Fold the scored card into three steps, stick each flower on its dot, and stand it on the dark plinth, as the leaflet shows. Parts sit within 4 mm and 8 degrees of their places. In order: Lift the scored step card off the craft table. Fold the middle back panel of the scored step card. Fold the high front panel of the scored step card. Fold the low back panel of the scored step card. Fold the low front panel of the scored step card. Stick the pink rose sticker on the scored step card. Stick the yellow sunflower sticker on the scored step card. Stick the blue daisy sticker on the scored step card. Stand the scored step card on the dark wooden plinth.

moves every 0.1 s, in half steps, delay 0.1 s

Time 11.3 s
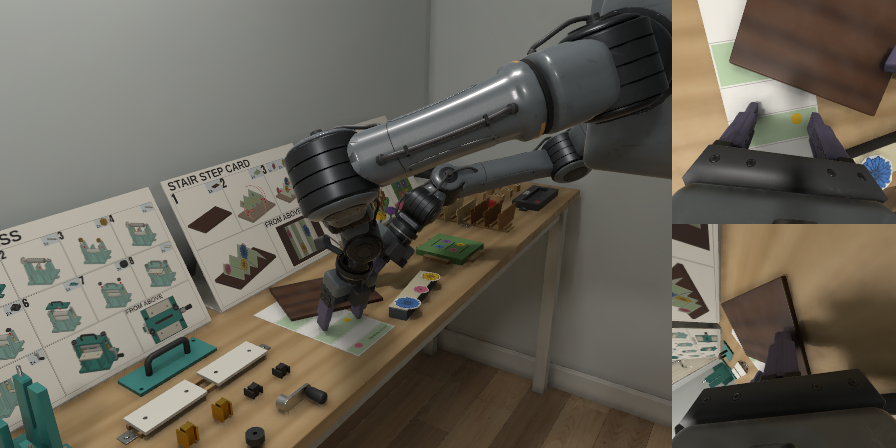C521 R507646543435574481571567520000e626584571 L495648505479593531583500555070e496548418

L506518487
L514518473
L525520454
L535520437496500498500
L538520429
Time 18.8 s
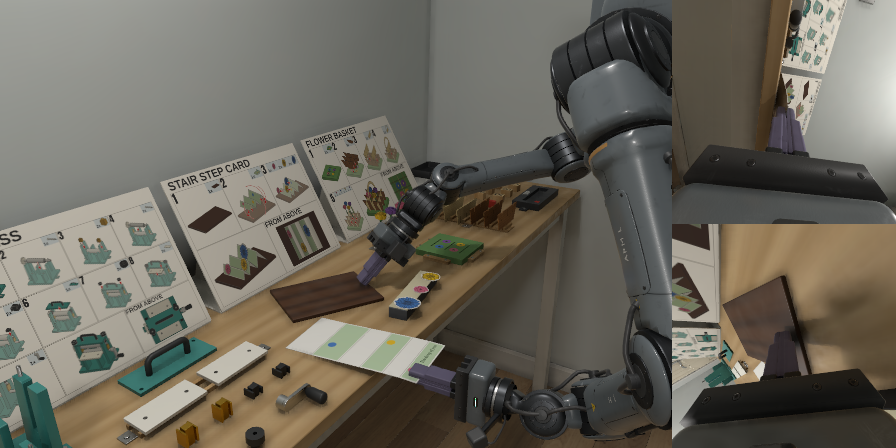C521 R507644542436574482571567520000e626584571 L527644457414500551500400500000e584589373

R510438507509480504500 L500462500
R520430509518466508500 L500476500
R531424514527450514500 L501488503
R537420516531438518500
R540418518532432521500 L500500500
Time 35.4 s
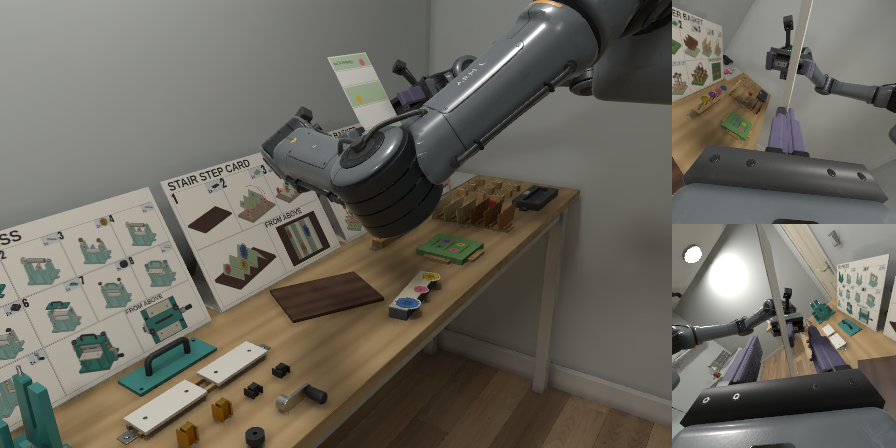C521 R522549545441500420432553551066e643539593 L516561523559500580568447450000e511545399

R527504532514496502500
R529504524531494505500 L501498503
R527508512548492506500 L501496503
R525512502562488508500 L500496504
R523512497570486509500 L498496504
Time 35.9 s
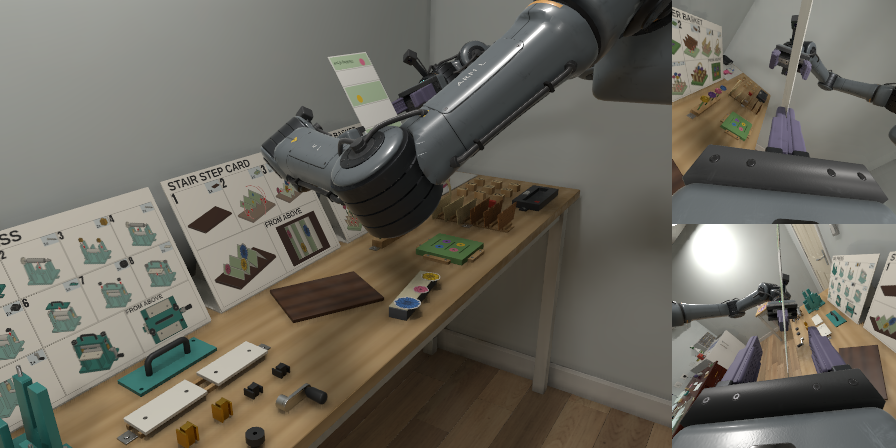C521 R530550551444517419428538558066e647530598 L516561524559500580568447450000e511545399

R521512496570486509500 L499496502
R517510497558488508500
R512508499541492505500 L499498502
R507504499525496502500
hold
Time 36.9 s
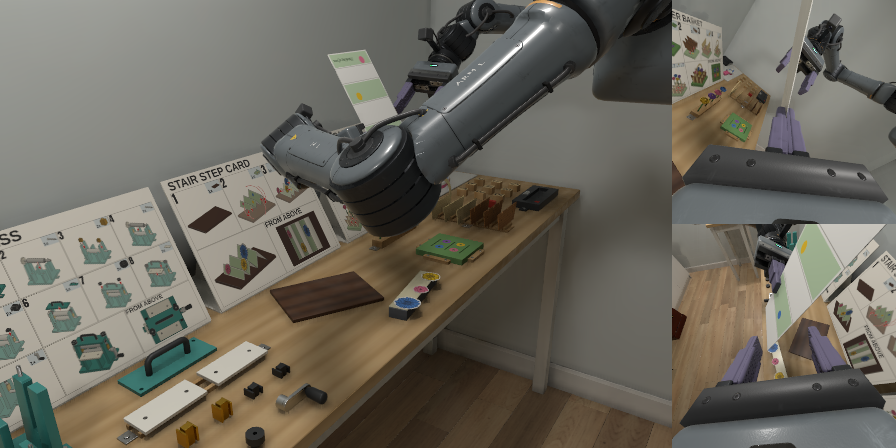C521 R535554550449558436420495559066e645516603 L516560524559500580568447450000e511545399

R476528470
R473528466 L500500500498500499500
R474526469 L500500500495500496500
R482522477 L500500500489500484500
R488514484 L500500500481500474500
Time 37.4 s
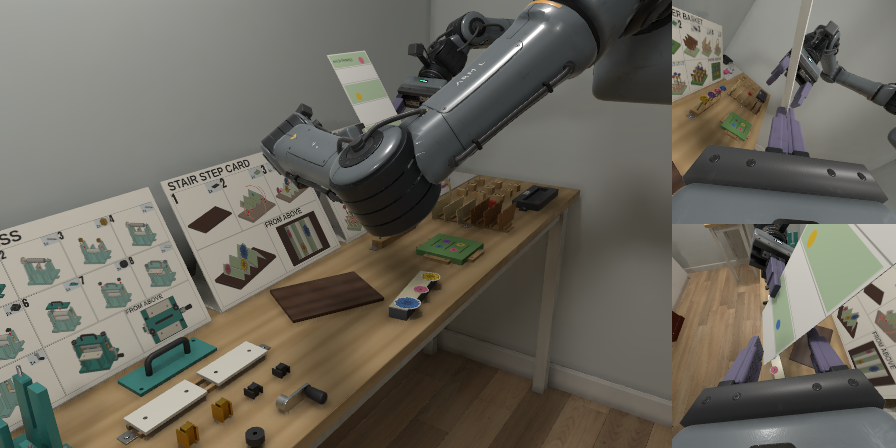C521 R528561542449557436420494559063e638521601 L516560524559501580568446451000e511545399

R494506493 L502500501472500464500
R498502499 L500500500468500455500
L503500499466500452500
L500500500464500453500e513516510
R499498502500500500500 L500500500464500453500
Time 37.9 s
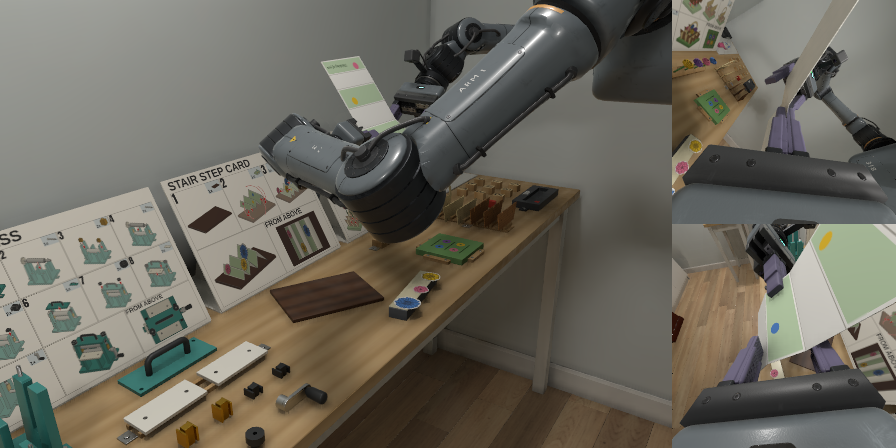C521 R527563540449557436420495559063e636522600 L516560524560500580542415469000e513547401

L499502502463498451500
L500502500462498452500
L500500500464500453500
R498500499 L500500500465500451500
L502500501465500451500
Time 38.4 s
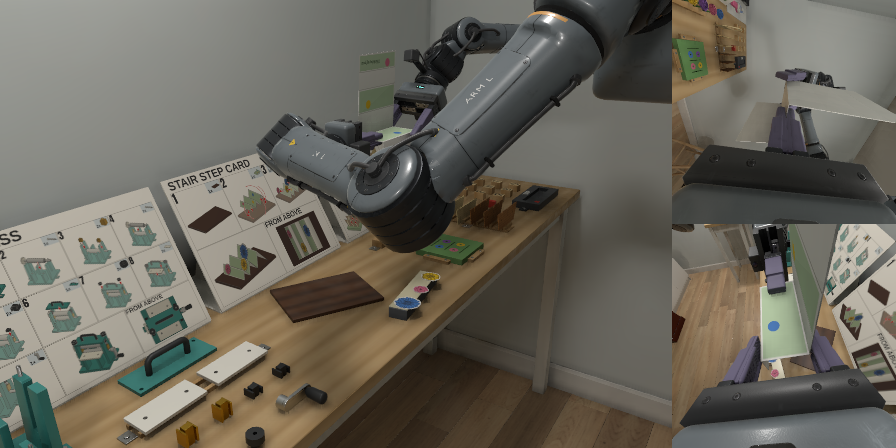C521 R527563540449557436420495559063e636522600 L516560524559500581498400502000e516551403

L502498501463500451500
L500498500465500451500
L500500500468500455500
L500500500470500458500
L500500500477500468500
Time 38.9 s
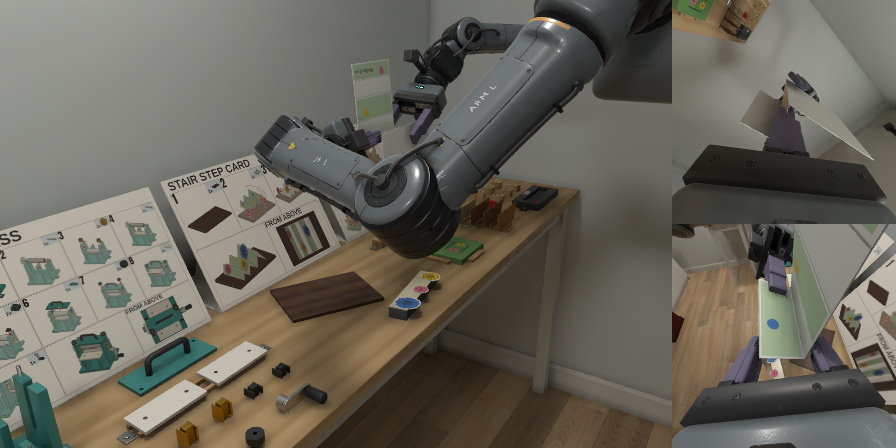C521 R527563540449557436420495559063e636522600 L516560524559500580455417533000e518554405

L499500502483500479500
L500500500491500490500
L500500500
hold
hold
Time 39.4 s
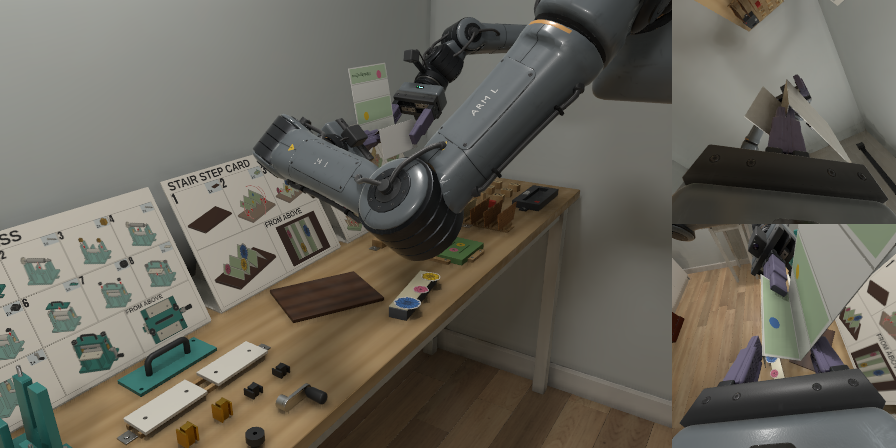C521 R527563540449557436420495559063e636522600 L516560524559500580442431543000e519555406

R499500502500500500490
R501498503500500500490 L499500502
R502498501500500500490
R500500500
R500500500500500500490
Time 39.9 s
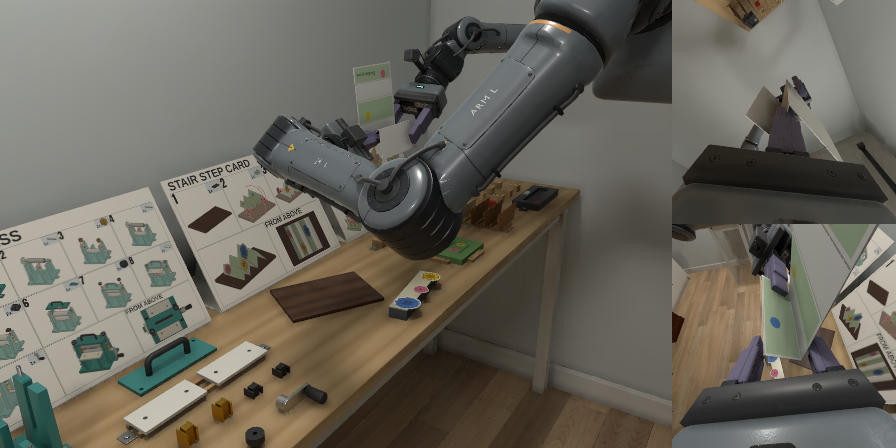C521 R527563540449557436420495559053e636522600 L516560525559500580442431543000e519555407

R500500500500500500490
R500500500500500500490
R500500500500500500490
R500500500500500500490
R500500500500500500490
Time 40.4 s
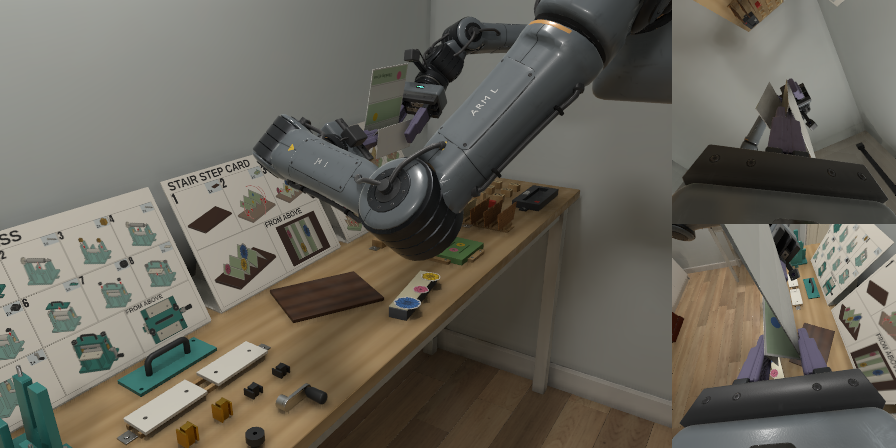C521 R527563540449557436420494559039e636522600 L516560525559500581441432543000e519555406

R500500500500498500490
hold
hold
R501500498497500497518 L501500498503504503500
hold
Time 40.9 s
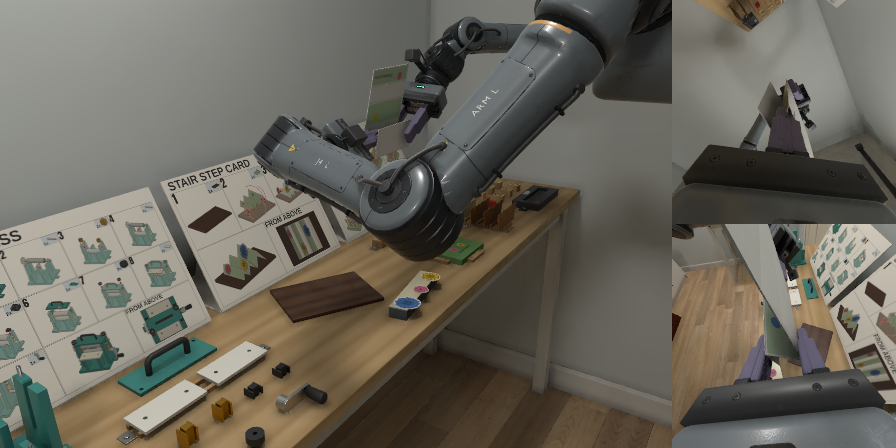C521 R527563540448557437420493559038e636522600 L516560525559500581441432543000e519556406

R500500500
hold
hold
R500500500498498499500
R502498501
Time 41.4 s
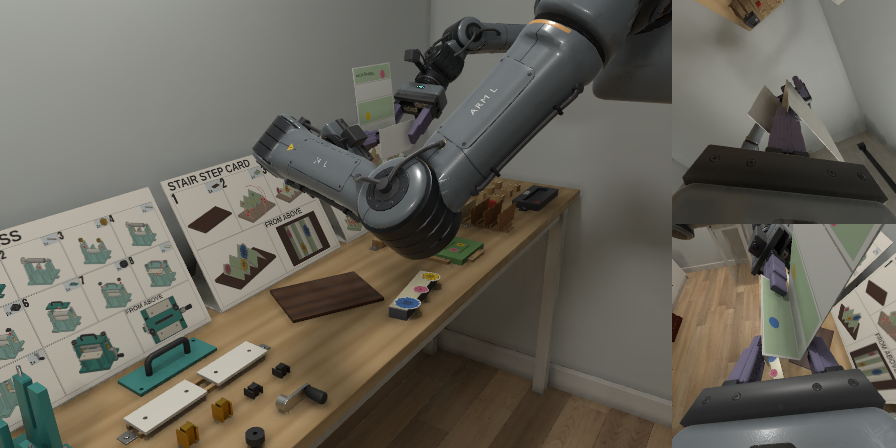C521 R527563540449557436420494559056e636522600 L516560524560500580442431544000e518555407

R509490510
R516480523
R522474529 L499500502500498500500
R526474531
R525476528
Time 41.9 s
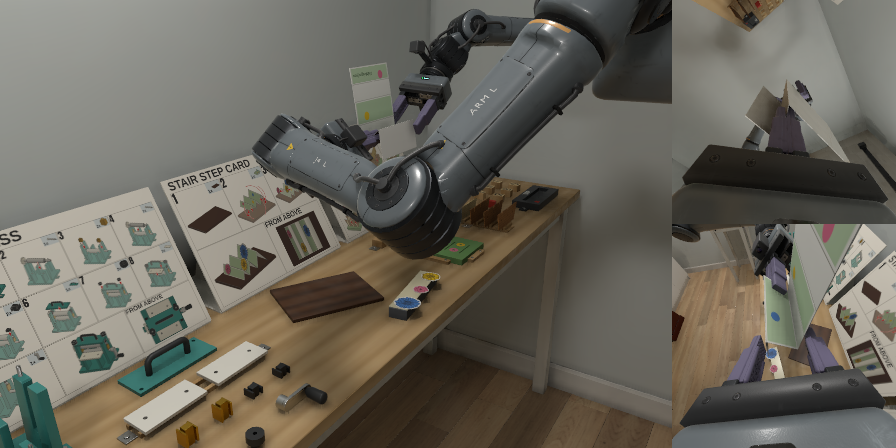C521 R531558545449557436420494559056e640519601 L516560525560500580442431543000e518555407

R520478524498500499500 L500500500498500499500
R508484517488500501500
R493490510479502504500
R483490510463502505500
R477486512450504509500
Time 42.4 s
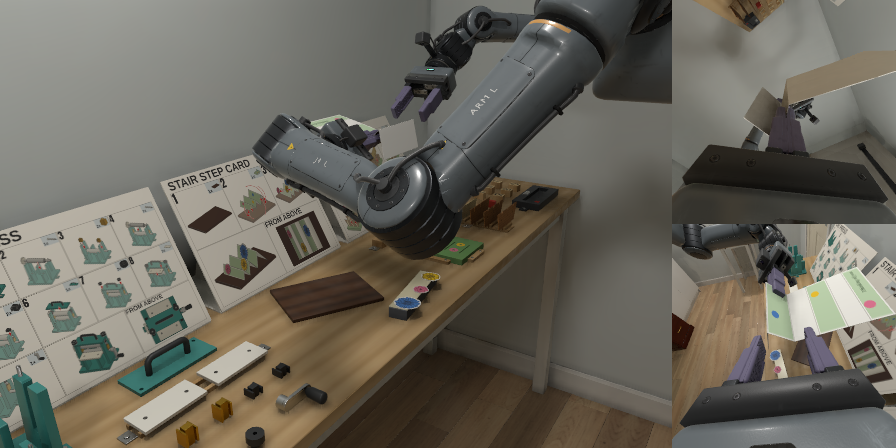C521 R533554550447548430420500560056e645518602 L516560525560501580442431544000e518555407

R475484513443504510500
R475482513441504511500
R472486505450504509500
R471492491464504506500 L500500500501500498500
R470496478479502504500
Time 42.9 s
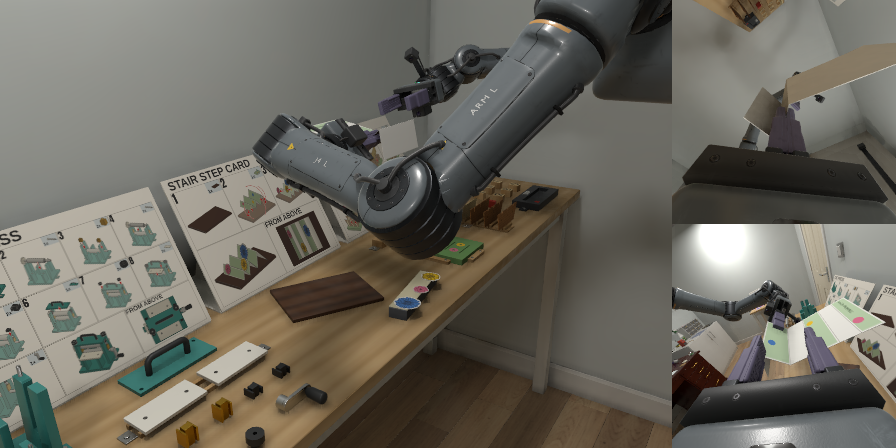C521 R525549553443506418421523557056e644531597 L516560525560501580442431544000e518555407

R474498471489502500500
R481500474
R488502482
R493502490
hold
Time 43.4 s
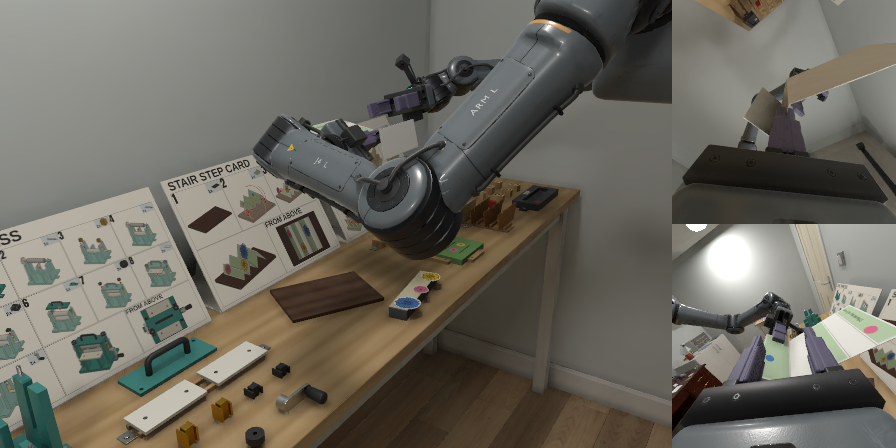C521 R520549546442499419422527556056e640537593 L516560525560500580442431543000e518555407

hold
hold
R506500507500500500514
R512500516
R521500527
R525500533502500501500 L500500500503500503500
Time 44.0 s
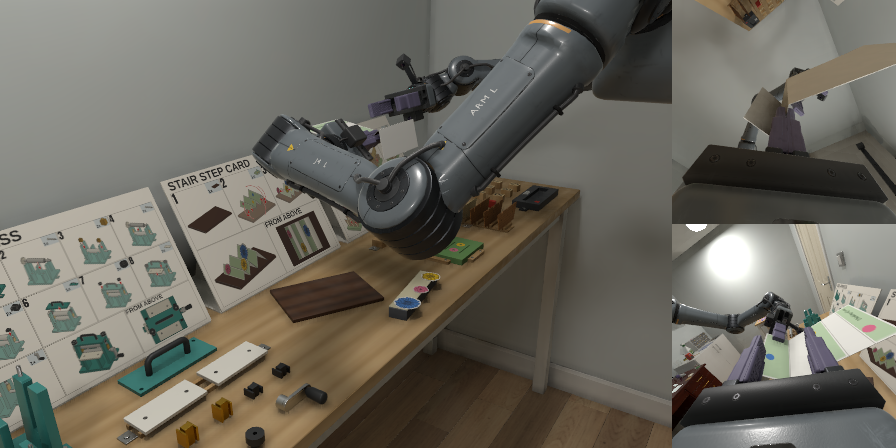C521 R521549548442499419422527556056e641537594 L516560525560500580442431543000e518555407

R525502528509500500500 L500500500508500512500
R522504519514500498500 L500498500516500523500
R519506506523500497500 L500498500526500536500
R517508497532500497500 L500500500532500545500
R515508491536500494500 L500500500537502549500
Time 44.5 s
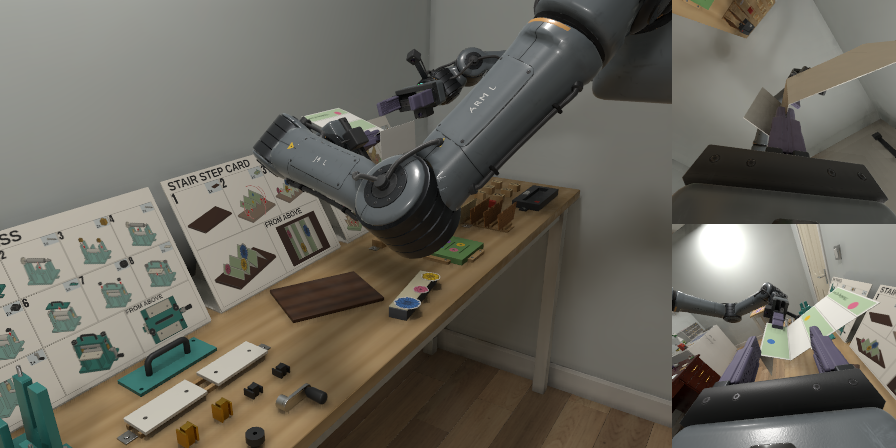C521 R528550554441509419422521559070e646531597 L516560525560500580455418534000e517554406

R514510489536498494500 L500500500540502553500
R514508489536496494500 L500500500539500555500
R514508489536496494500 L499500497539500555500
R514508489536496494500 L501502498540500553500
R512510488534496493500 L500500500539500550500e495492496
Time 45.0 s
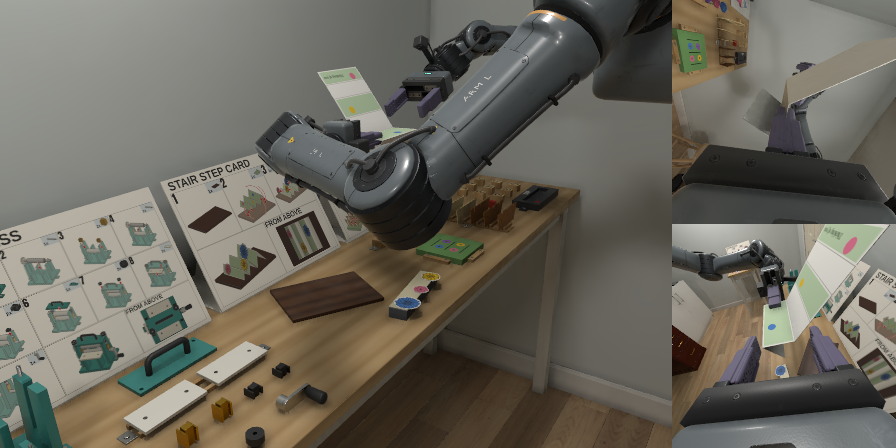C521 R531553551444539427422504562070e647522601 L516560524560501580503400499000e514550403

R505514485527496494500 L500498500533500543500
R495520478519496497500 L500500500525500533500
R483524470510498498500 L500502500515500520500
R476528465 L500500500507500510500
R475528467 L498500499501500503500
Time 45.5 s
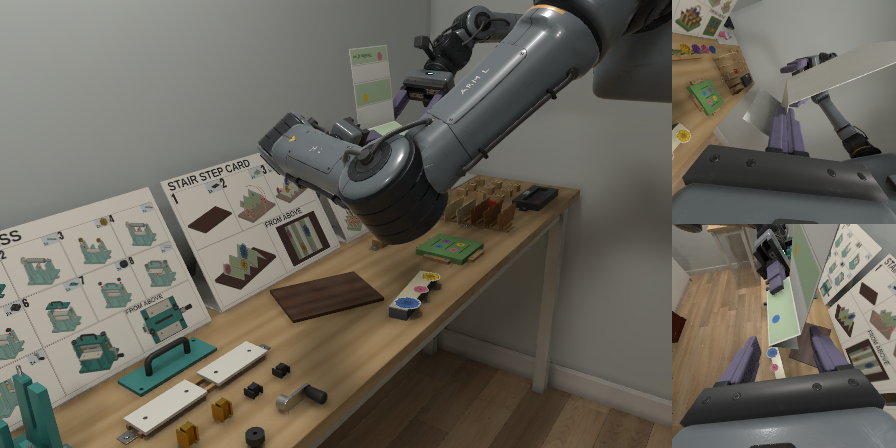C521 R531557546448556435420494559070e642519602 L516560524560501580537411473000e513548402

R476528470 L500500500497500497500
R482520477 L500500500491500490500
R487512485 L500500500485500480500
R494506495 L500500500477500468500
R499502497 L500500500470500458500
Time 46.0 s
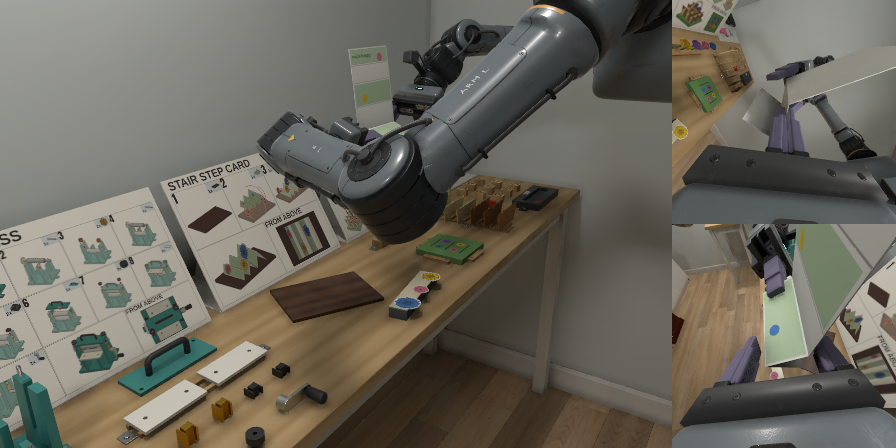C521 R526564538448556435420494559070e635523599 L516560524560501580531408478000e513548402

L500500500466500454500
L500500500466500454500
L500500500464500453500
L499500502464500453500
L499500502465498451500
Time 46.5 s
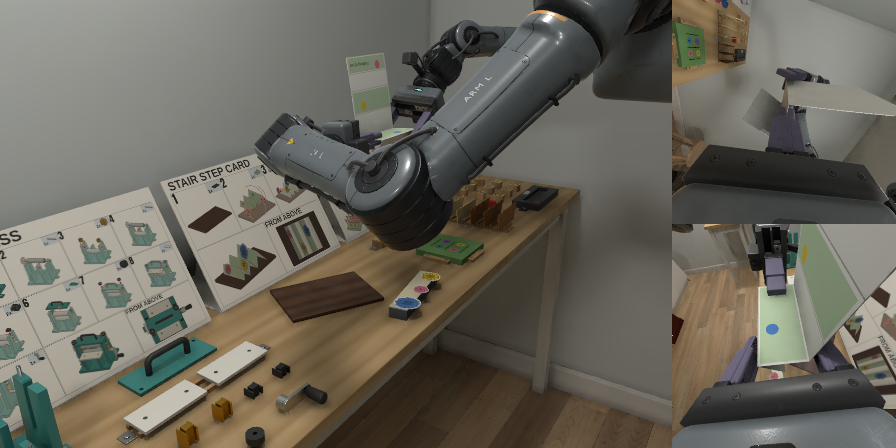C521 R525564538448556435420494559070e635523599 L516560524560501580489401509000e515551404

L500500500466498452500
L503500499467500457500
L500500500470500460500
L499500502477500468500
L500500500483500479500
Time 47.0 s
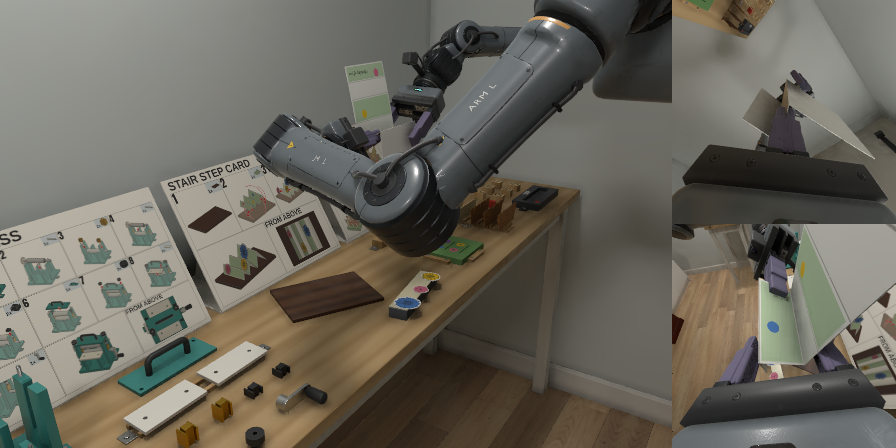C521 R525564538448556435420494559070e635523599 L516560524560500580449422538000e518554406

L500500500491500490500
hold
hold
hold
R498500499503500499460
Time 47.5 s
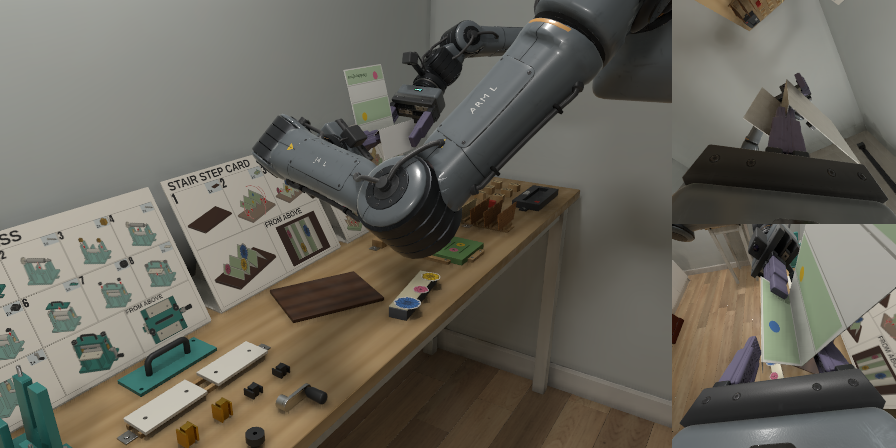C521 R525564538448556435420494559070e635523599 L516560524560500580442431543000e518555407

R498500499503498499460
R498500499500498500460 L499498502
hold
hold
R500500500500500500460
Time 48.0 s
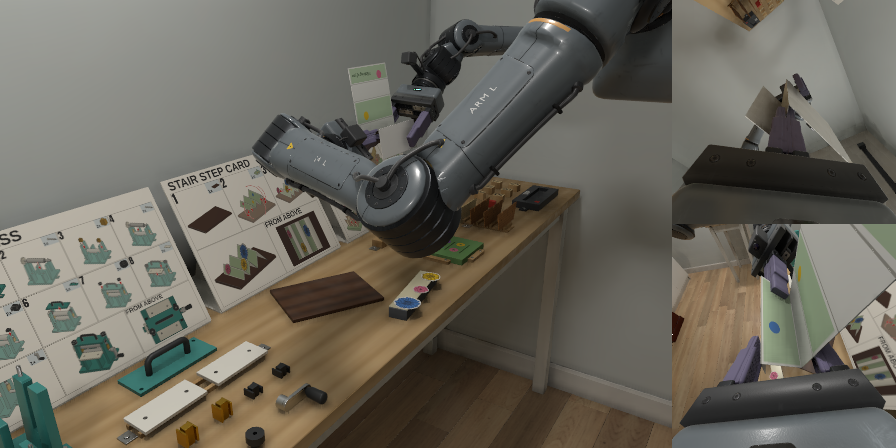C521 R525564538449557435419494559056e634523599 L516560525560500580442431543000e518555407

R500500500500500500460
R499500502500502500490
R502500501501500498490 L503500499
R502502501499500497490
R500502500499500497490
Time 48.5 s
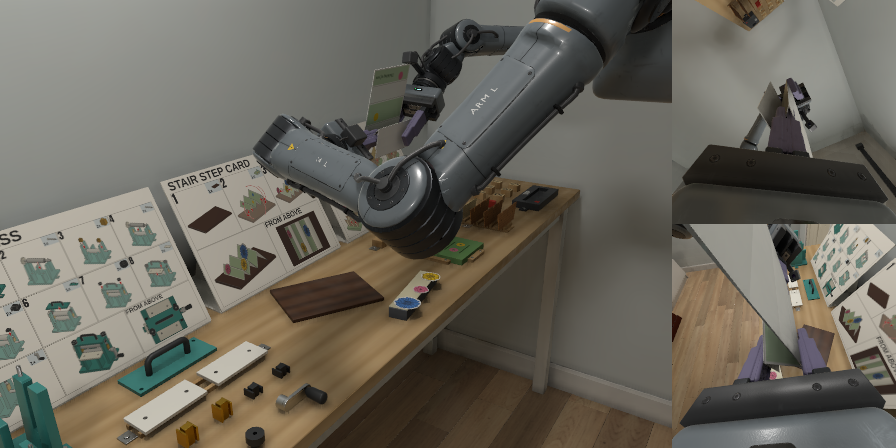C521 R525564538448557436419493559038e634523599 L516560525559500581441432543000e518555407

R500502500499500497540
R500500500499500497540
R500500500499500497540
R500500500499500497540
R500500500499500497540
R500500500498500499532
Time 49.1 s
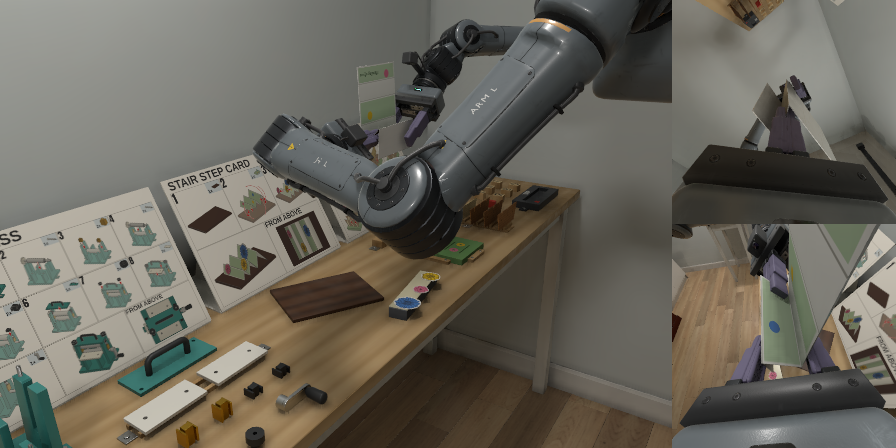C521 R525564538448557436420493559058e634523599 L516560525560500580442431543000e518555407

hold
hold
hold
hold
R500500500500500500460 L500500500504500506500
R500500500500500500460 L500500500508500512500
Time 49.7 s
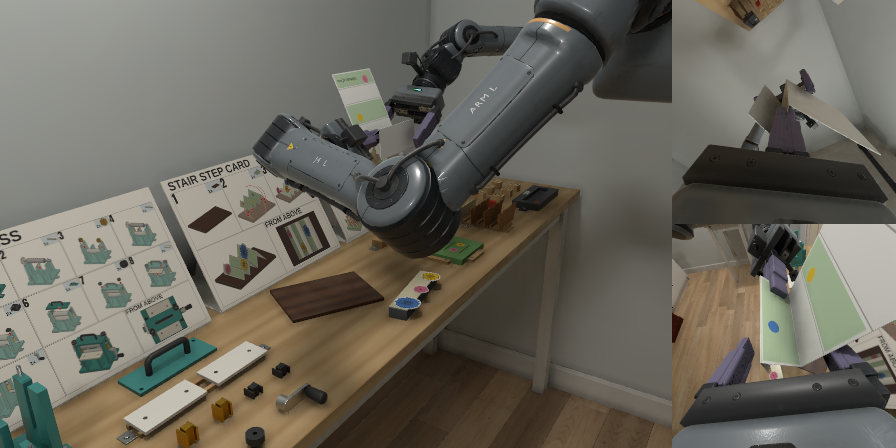C521 R525564538449557436420494559090e634523599 L516560525560500580442431543000e518555407

R500500500500500500460 L500500500511500514500e502504501
R501500498500500500460 L500500500510500513500
R501500498500500500460 L500502500506500507500
R500498500500500500460
R500500500500500500490
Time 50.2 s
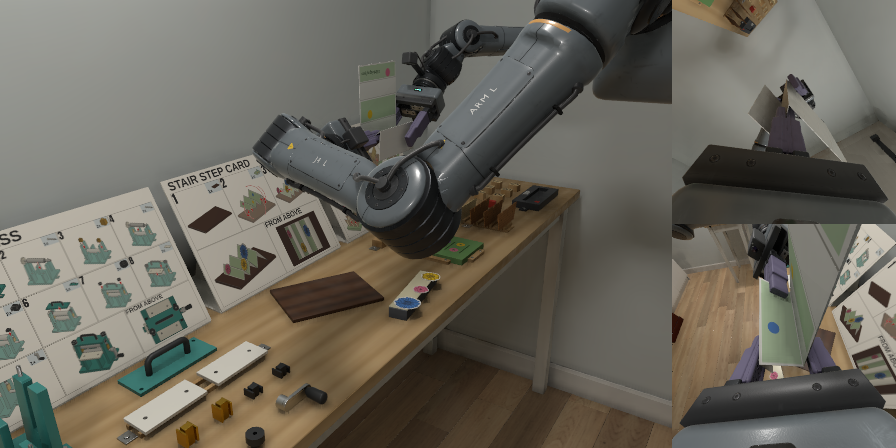C521 R525564538449557436420494559050e634523599 L516560525560500580450422538000e518555406

R499500502500500500460
R500500500500500500490
R500500500501500498490
R500500500499500497490
hold
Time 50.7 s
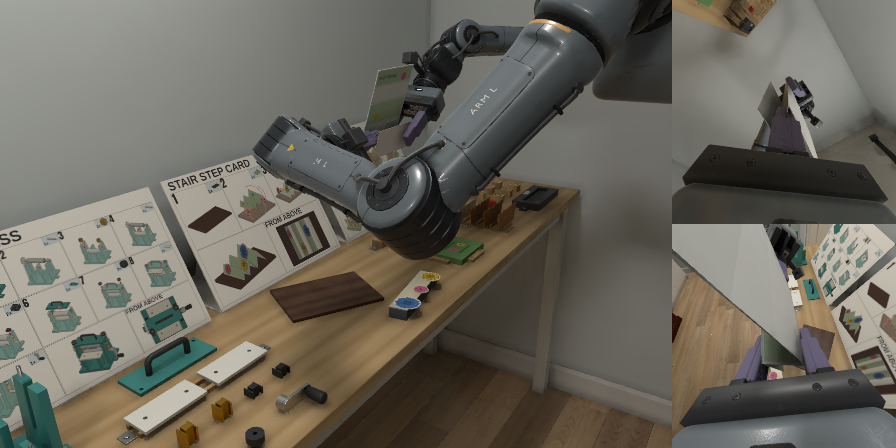C521 R525564538448557436420493559044e634523599 L515560525559500580449423538000e518555406

hold
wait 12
R500500500498500499540
R500500500498500499540
R500500500499498497540
R500500500499498497540
